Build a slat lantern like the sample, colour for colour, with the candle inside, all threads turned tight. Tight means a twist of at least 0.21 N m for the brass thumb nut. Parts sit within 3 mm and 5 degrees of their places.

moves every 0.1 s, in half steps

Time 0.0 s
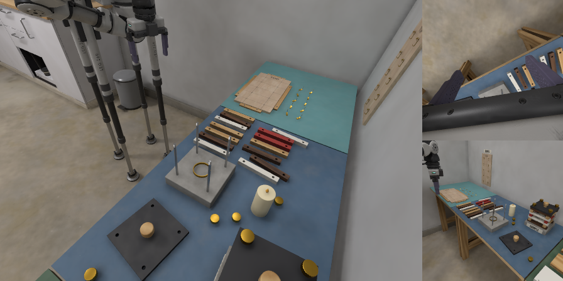C544 R450583438500600501575500566110e362541444

hold
R500494500
R500482500e500482500
R500470500e500468500
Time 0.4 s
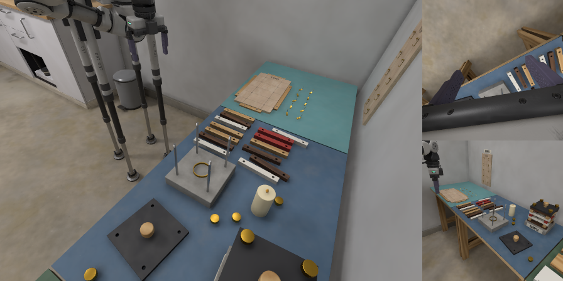C544 R450580438500600501575500566110e362540445

R500466500e500462500
R500478500e500476500
hold
hold
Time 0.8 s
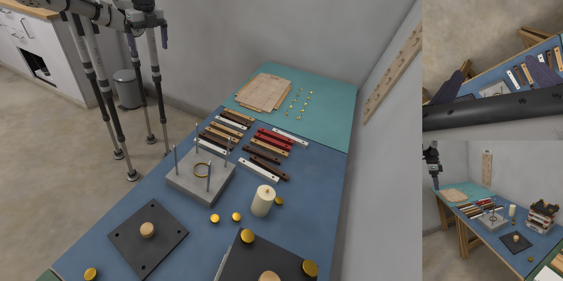C544 R450576438500600501575500566110e362535444

hold
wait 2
Re501518488
Re504530480
hold
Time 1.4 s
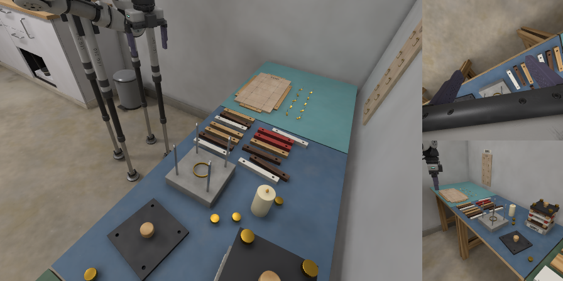C544 R450576438500600501575499566110e363538443

R500500500
hold
hold
hold
B501500500
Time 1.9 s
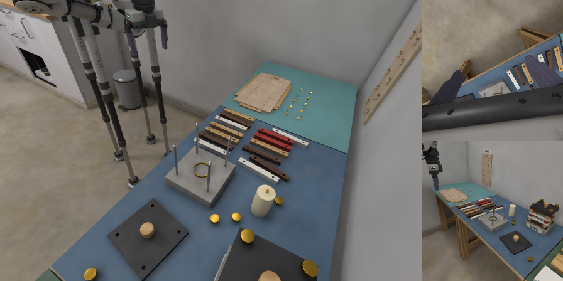C544 R450576438500600501575500566110e363539442

B508498500
B519494500
B532490500
B544487500
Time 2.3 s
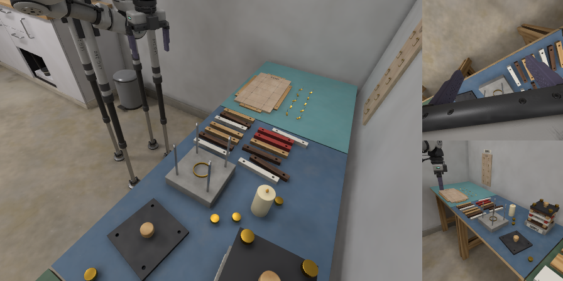C544 R454576430500600501575500566110e366539436

B554484500
B561482499
B565481499
B566481499
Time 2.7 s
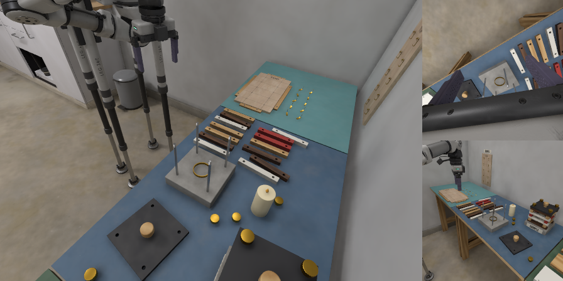C544 R464576406500600501575500566110e376539414

B566481500
B563481500
B557483500
B548485500
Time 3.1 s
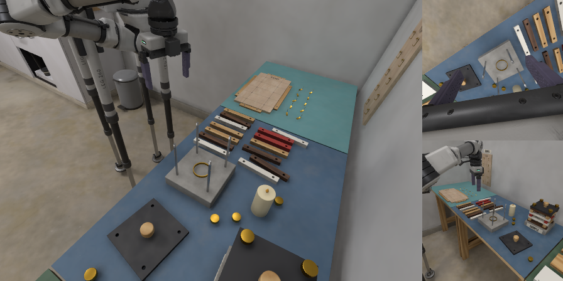C544 R475577383500600501575500566110e387539390

B538489500
B527492500
B515496500
hold
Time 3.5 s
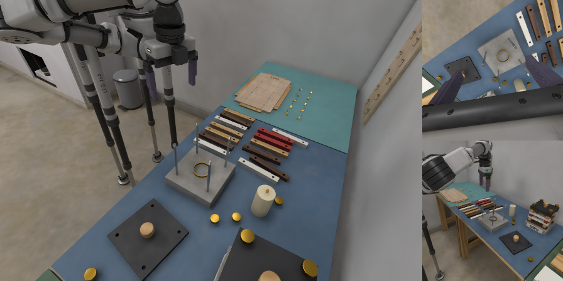C544 R480577374500600501575500566110e392539378

hold
hold
hold
hold
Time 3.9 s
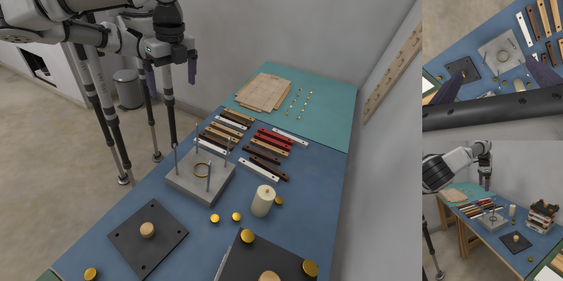C544 R479576374500600501575500566110e392539379

hold
hold
R509484509500498500460
R520474520500496500460
R543492538500494502460
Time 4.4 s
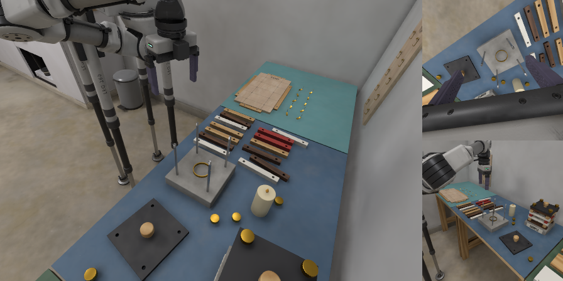C544 R481574376500600501574500567107e394537378

R559526554500492500460
R564554560500490500460e557488471
R563568558502490500460e558500465
R557578554502490500461e567532450
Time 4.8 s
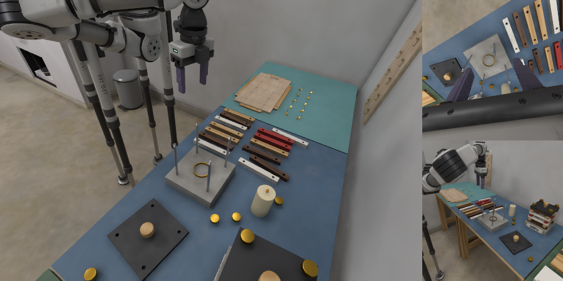C544 R493582387499600501570500571070e405534372

R555584552500490498500e571546447
R552588547500488498500e569538456
R546590543500488498500
R542592540500488498500
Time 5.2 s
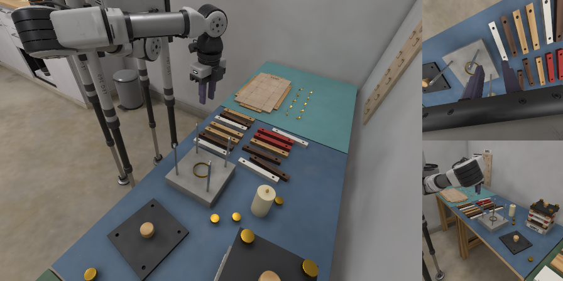C544 R503599396499600501564500576031e420541363

R541596538500488498500
R537598534500488498500
R531602529500488500500
R528604525500490500500
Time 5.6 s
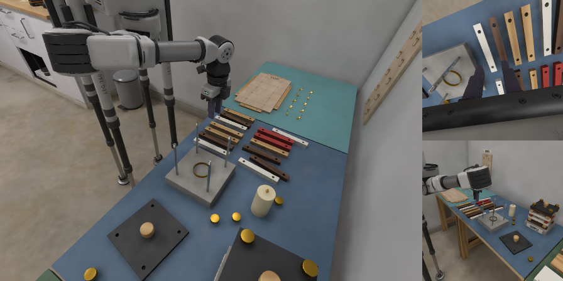C544 R510619404499600501558500582031e433548358

R522604520500490498500
R517596514500492498500
R509584509500492498500
R506566505
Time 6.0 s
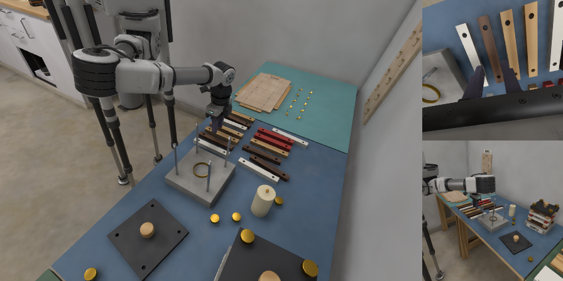C544 R514639407499600501553499585031e443558356

R502550502498496500500
R502526500
R500510500
R500500500
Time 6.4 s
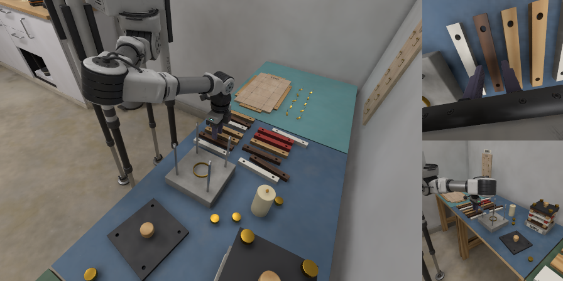C544 R514646407499600500551500586031e445561355

hold
hold
R498516500
R496534500
R498544500
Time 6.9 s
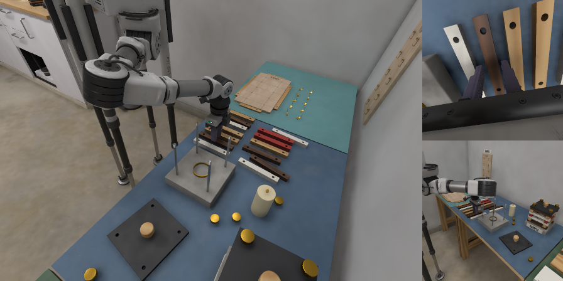C544 R513650407499600500551500586031e445563355

R500540498
R500524498
hold
hold
hold
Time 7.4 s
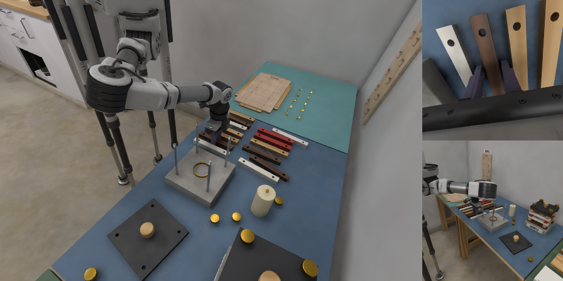C544 R513654407499600500551500586031e446566355

R500500500500500500482
hold
hold
hold
hold
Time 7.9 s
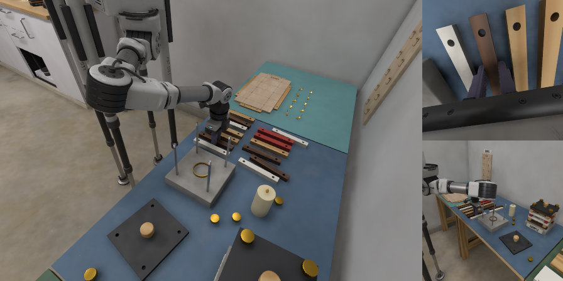C544 R513654407499600500551500586021e446566355

hold
R500488500500502500500
R500464500500504500490
R500438498500514500500
R499418494500526500500
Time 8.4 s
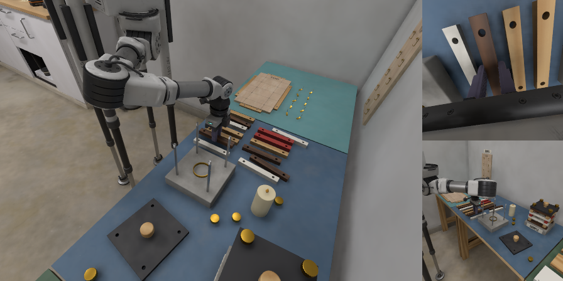C544 R513648407500600500554500584021e445562355

R497410488502534500500
R498410482502538500500
R498418478500540500500
R499424474500540500500
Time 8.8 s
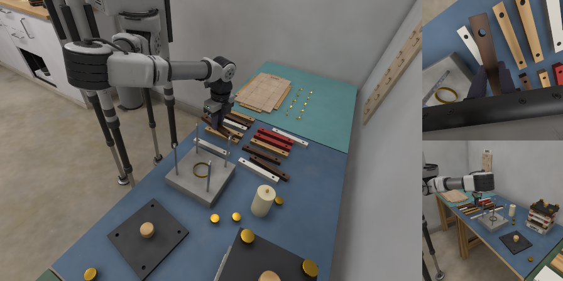C544 R513630404500600501574500567021e438553357

R497430470500540500500
R497434468500540500500
R497438466500540500500
R497440464500538500500
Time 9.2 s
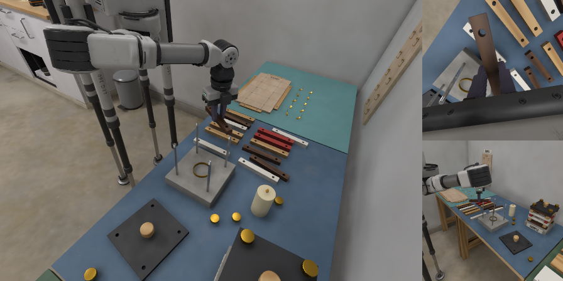C544 R513617397500600501590500544021e432545360

R496442459500538500500
R496446457500540500500
R496448455500540500500e477494508
R497450451500540502500e482514498
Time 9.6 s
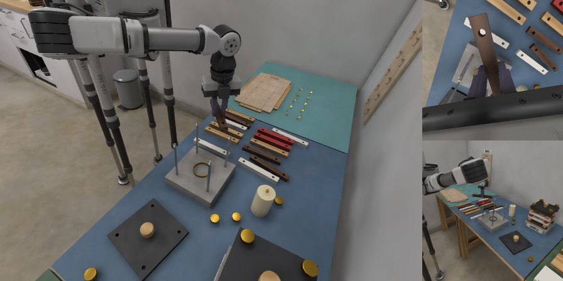C544 R512605389500600501598500518021e426541362

R495454447500538502500e482508500
R493458443500540500500e481490508
R494460441500540500500
R494466435500540500500
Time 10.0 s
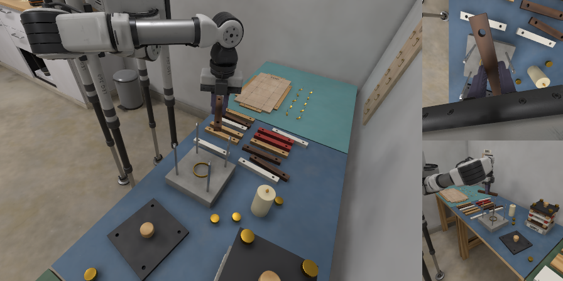C544 R511597378500600501600500490021e422540363

R495476429500538500500
R493492423500538500500
R493514427500538500500
R494540439498536500500
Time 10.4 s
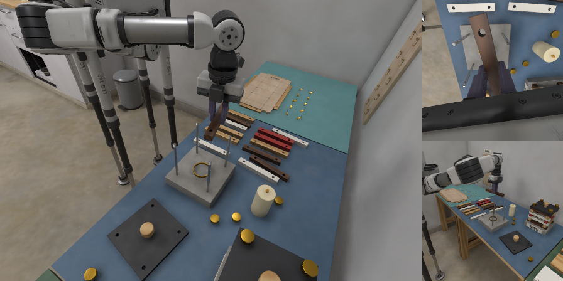C544 R510595363500600501593501464021e420539364

R498554460498530500500
R500552480500522500500
R501536494500512500500
R500518500
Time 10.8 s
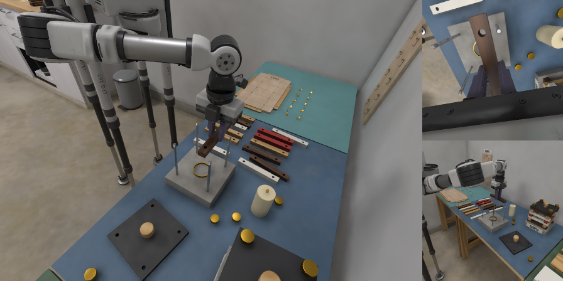C544 R509604358500600501586501449021e420543363

hold
R500500500500500500500
hold
R500500498
R509500491
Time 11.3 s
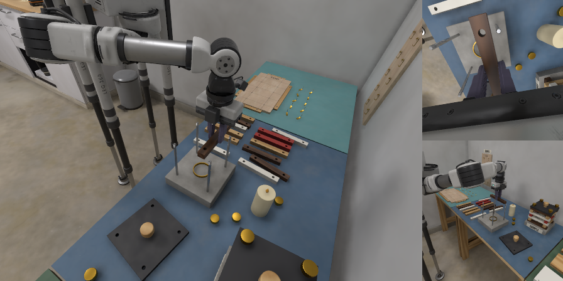C544 R509605357500600501586501449021e420543363

R518502482
R520502478
R516504481500502500500
R509508489
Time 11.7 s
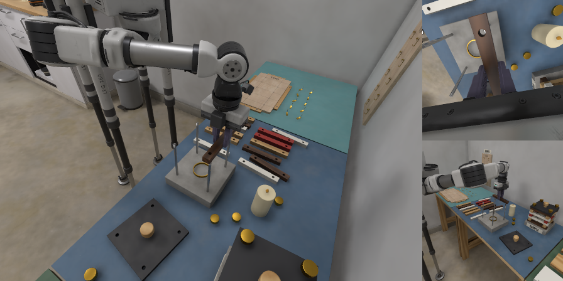C544 R513606354499600501586501449021e424544362

R502512496
R500516500
R500520500
R500534500
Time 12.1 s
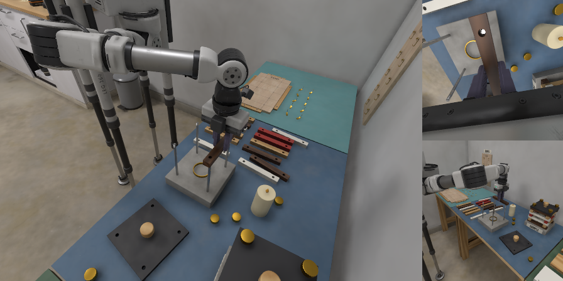C544 R513609353500600501586501449021e424545361

R500552500
R500572500
R500584500
R500590500
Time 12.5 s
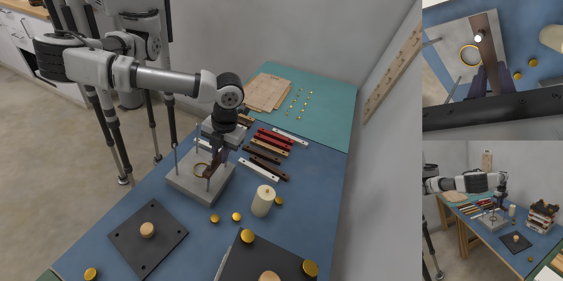C544 R513624353499600501586501449021e424551359

R500592500
R500588500
R500578500
R500560500
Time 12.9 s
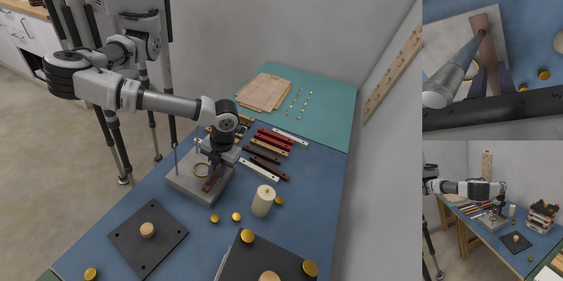C544 R513641354499600501586501449021e426560357

R500542500
R500522500
R500508500
hold
hold
R500504500500500500510
R500504500500500500509
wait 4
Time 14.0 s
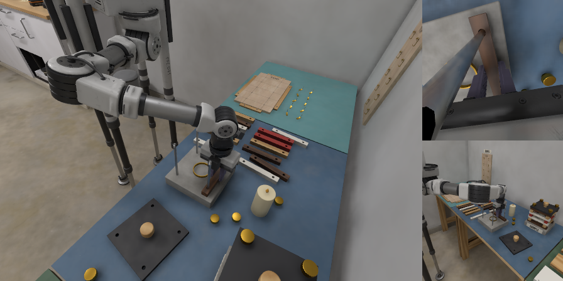C544 R513644354500600501586501449021e426563357

hold
hold
hold
hold
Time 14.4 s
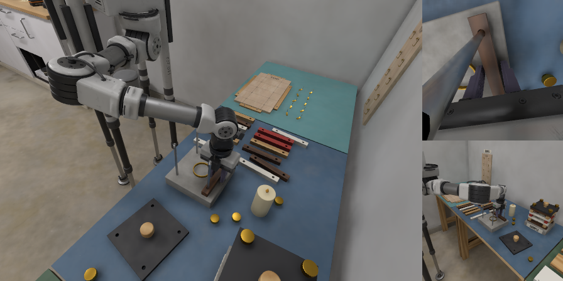C544 R513645354500600501586501449030e427563357

R498486500
R500462500
R500432500
R500406500
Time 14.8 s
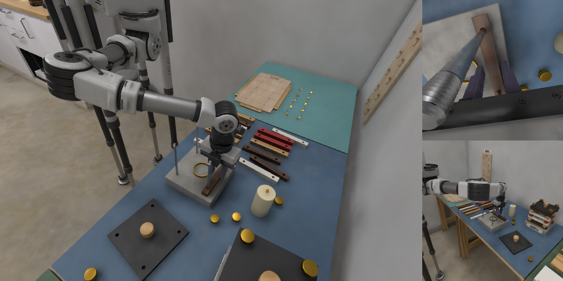C544 R513638354500600501586501449030e426559357

R500390502500506500500
R504384502500516500500
R513390509500528500500
R522402518500536500500
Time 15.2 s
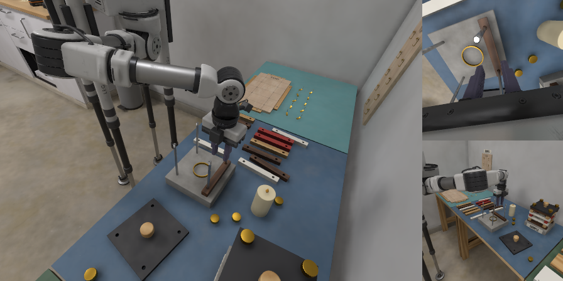C544 R514616354500600501580500440030e425548360

R535422530500538500500
R548444539500540500500e546482498
R558466546502540500500e557506489
R562488548502542500500
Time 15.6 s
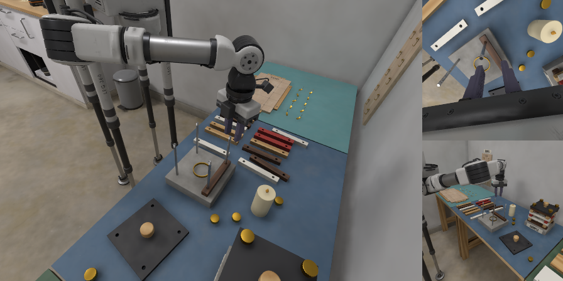C544 R523603361500600501561501421030e433543360

R560504548500542500500
R558516548500540500500
R556524544500540500500
R554530541500540500500
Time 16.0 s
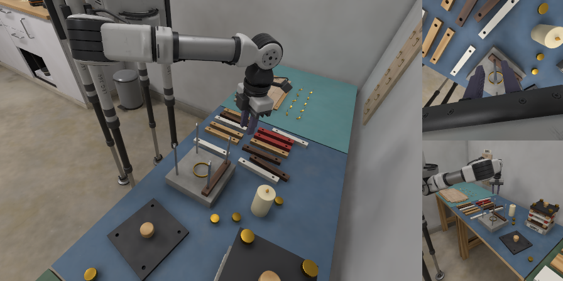C544 R534606371499600501536501407030e446541360

R552536539500542500500
R548540539500542498500
R546546539500540498500
R545550536500540500500
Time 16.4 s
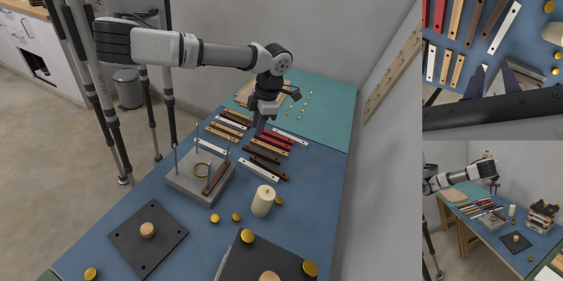C544 R544614378500600501508501400030e457543361

R545552536500540500500
R543556534500540500500
R541564532500540498500
R539572530500542498500
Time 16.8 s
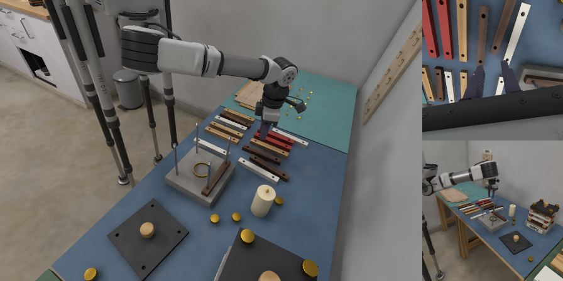C544 R553625385499600501480500402030e469547362

R534576527500540500500
R528578525500536500500
R521574516500530500500
R511562509500524498500
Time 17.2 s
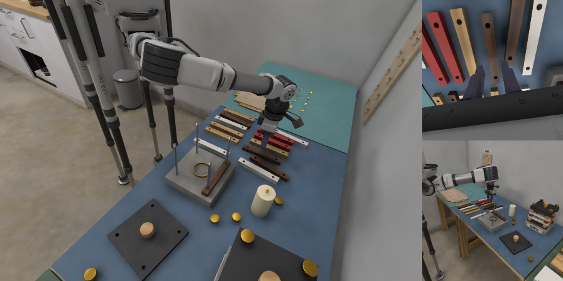C544 R559641390499600501456500410030e478554364

R504540502500516500500
R502518502
hold
R500500500
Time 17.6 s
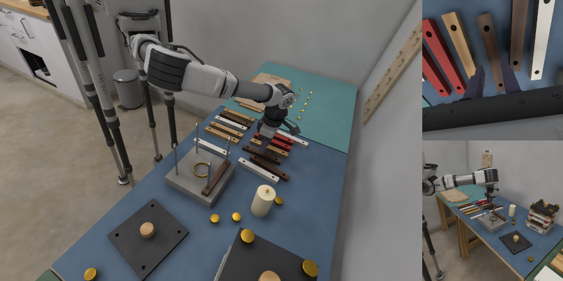C544 R559646391499600501450500413030e480556364

hold
R498502498
R498518496
R497534494
R498544496
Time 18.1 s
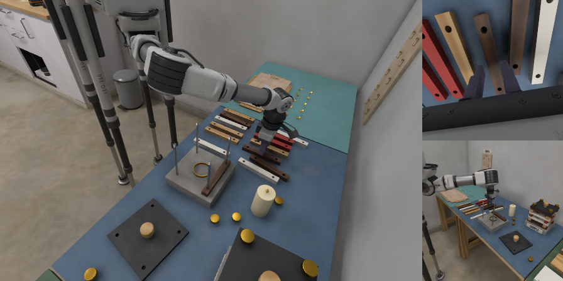C544 R559650390499600501450500413030e480558364

R500540498
R500524500
hold
hold
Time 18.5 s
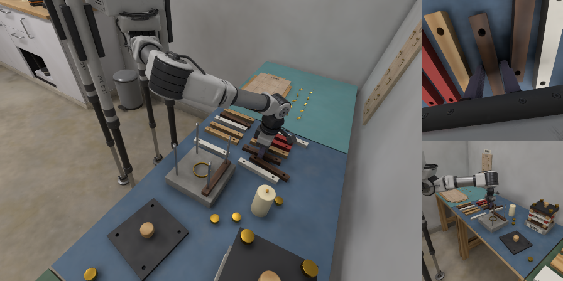C544 R559654390499600501450500413030e480561363

R500500500500500498483
hold
hold
hold
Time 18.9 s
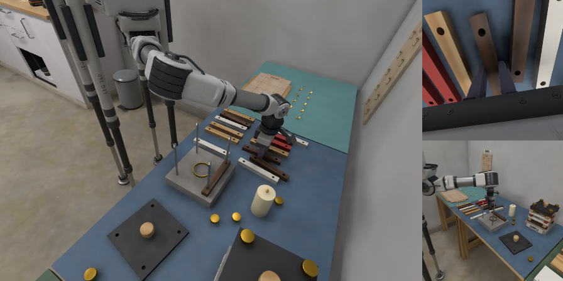C544 R559655390500600501450501413021e480561363

R500496500500498500500
R500476500500496500500
R496452500500492500500
R484422496500482500500
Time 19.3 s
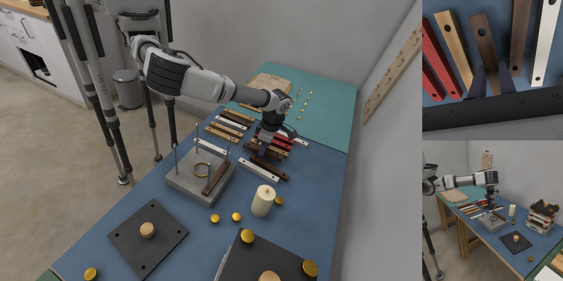C544 R558648390500600501454501411021e479559363

R471406493500472502500
R459404490500464500500
R449412489500462500500
R441422486500460500500
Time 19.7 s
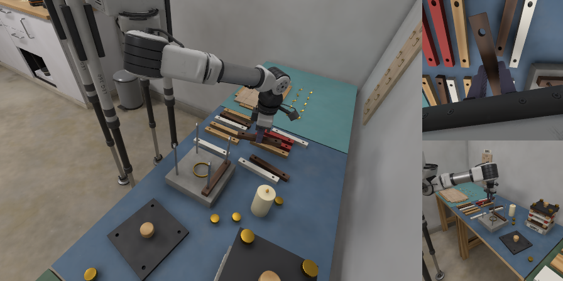C544 R550630388500600501477501403021e468548362

R439428486500460502500
R437436486500460502500
R439442486500460502500e431494491
R437446486500460500500e427516487
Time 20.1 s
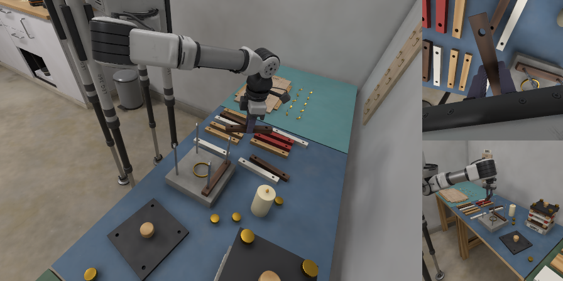C544 R537617385500600500505500400021e454542360

R435450486500460500500e427514491
R435450484500462500500
R433452485500462502500
R431456485500460502500
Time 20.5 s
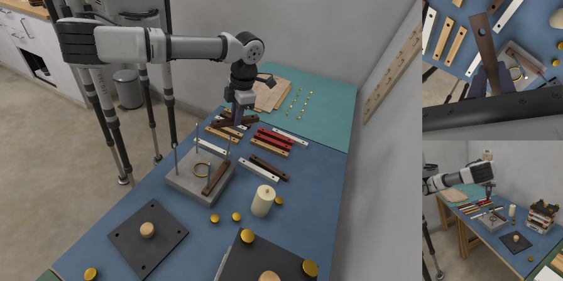C544 R524607382500600500531500405021e439543360

R429460485500460502500
R427460483500460500500
R425462483500460500500
R421466482500460502500
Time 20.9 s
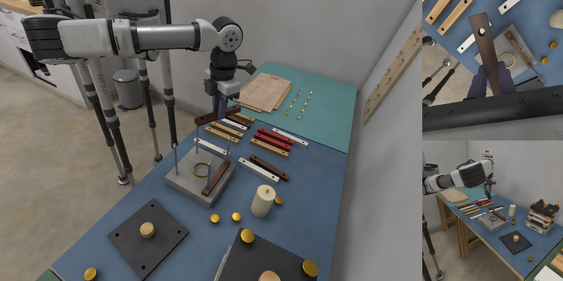C544 R510599379501600500557500418021e423543362

R417470482500462502500
R410478479500462502500e409510531
R406490479500462502500e404514537
R413514482500464502500e414530534
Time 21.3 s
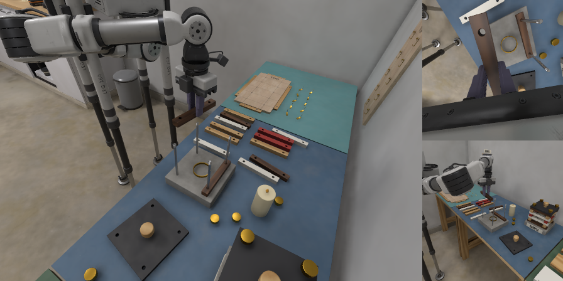C544 R492595375500600500576500435021e405546368

R429536485500468502500e431544525
R455548490500476500500e452542517
R476544494500482500500e475532508
R492528499
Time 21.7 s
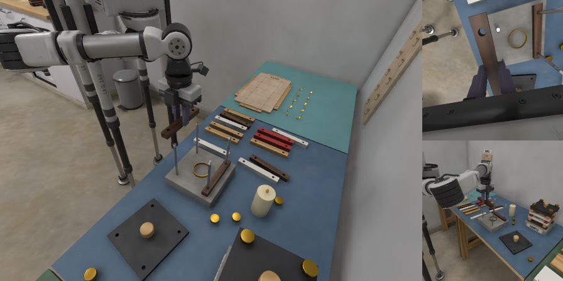C544 R483604373500600501586500449021e394554372

hold
hold
hold
R511500489
R520502478
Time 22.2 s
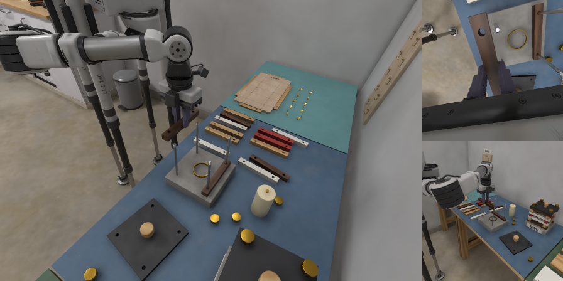C544 R484605372500600500586500449021e394554371

R524506476
R520506482
R511508491
R502512496
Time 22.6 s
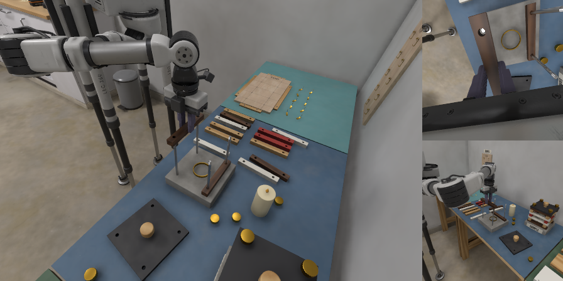C544 R488606369500600501586500449021e398555369

R500516500
R500522500
R500536500
R500552500
